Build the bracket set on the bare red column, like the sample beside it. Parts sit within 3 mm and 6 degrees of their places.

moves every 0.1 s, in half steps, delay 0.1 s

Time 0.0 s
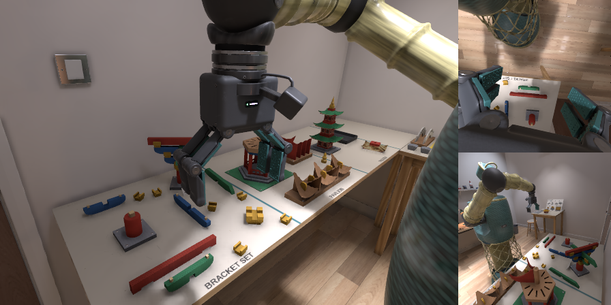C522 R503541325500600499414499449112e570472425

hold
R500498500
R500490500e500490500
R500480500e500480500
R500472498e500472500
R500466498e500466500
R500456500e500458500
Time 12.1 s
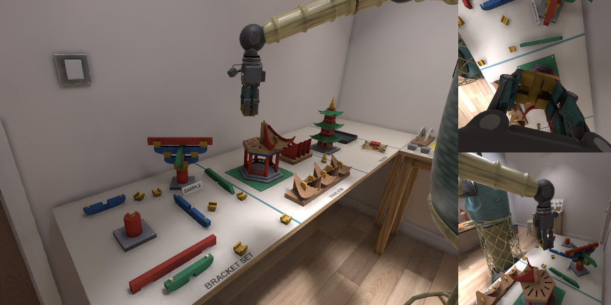C522 R520547475500600500488500599051e633447470

B500500512
B500500525
R495500497 B500500538
B500500548
B500500557
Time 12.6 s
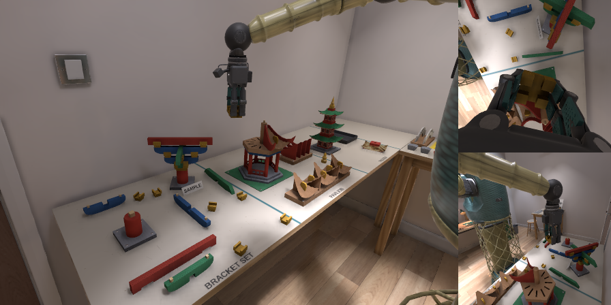C522 R504547466500600500479500598051e620447472

R499498498 B500500566
B500500571
R496500499 B500500573
B500500573
B500500571
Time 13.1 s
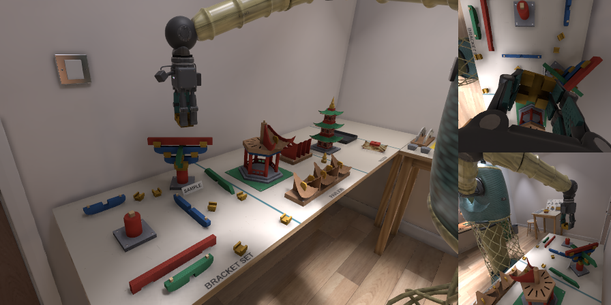C522 R464547433500600500454500589051e577447468

B500500566
B500500561
B500500551
R502498500 B500500541
R504498501 B500500529
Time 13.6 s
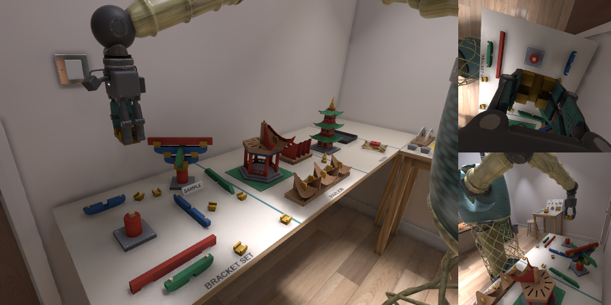C522 R438547395500600501435500576051e537447455

R503498503 B500500517
R503500505
hold
R502500500498500500500
hold
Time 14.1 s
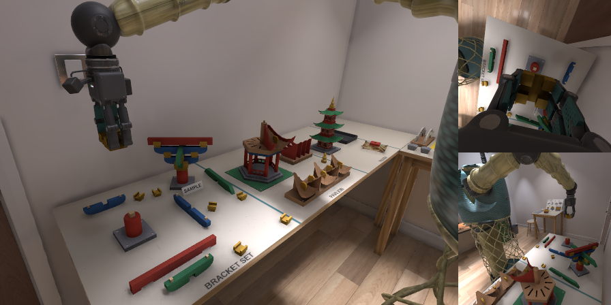C522 R434547389500600500432500573051e528447451

hold
R504516501
R507536506
R510556511
R511568513
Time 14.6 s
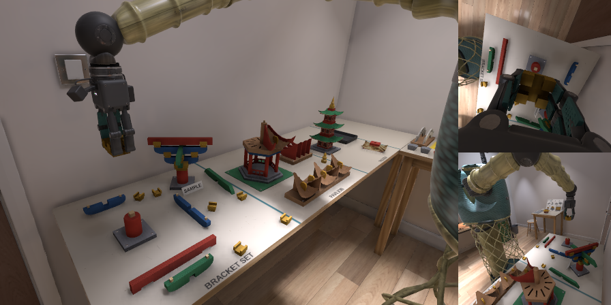C522 R435552390500600500432500573051e528449452

R513578514500502500500
R515582514
R514578512
R514574512
R510564509
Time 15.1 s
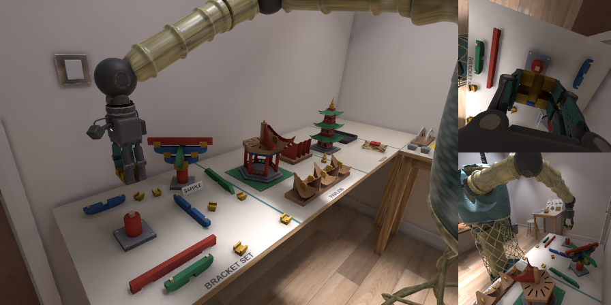C522 R439574393500600500433501574051e528459453

R505556503
R504546501
R500534500
R500522500
R500512498
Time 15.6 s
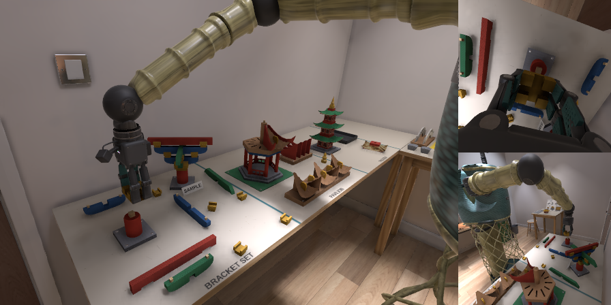C522 R440587395500600500433501574051e526467452

R500504498
R500502500
hold
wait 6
R499498498
hold
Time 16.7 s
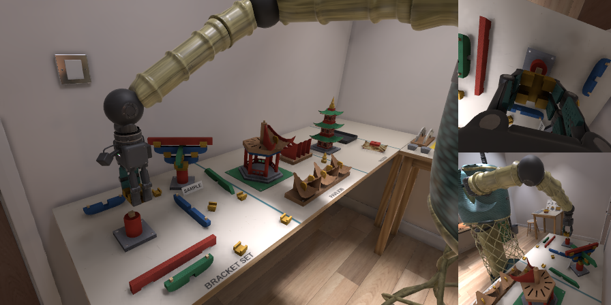C522 R440589395500600500433500574051e526468452

hold
hold
R492512492500502500500
R481524487
R479530486502502500500
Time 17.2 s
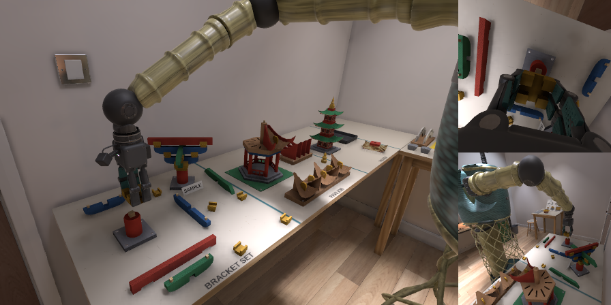C522 R439589394500600500433500575051e525469451

R485528488
R493520494
R498512500
R502510499
R500510498
